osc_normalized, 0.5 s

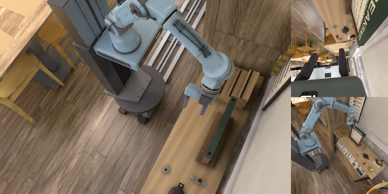R 610 -279 1156, -1 -55 -83, 100 0 -1, 58. Base. Camera 681 -572 2021, -30 27 -91, 87 47 -15

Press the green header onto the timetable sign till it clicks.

[-0.021, 0.000, -0.001, -0.001, -0.006, 0.002, -0.69, 0.000, 0.000, 0.000]
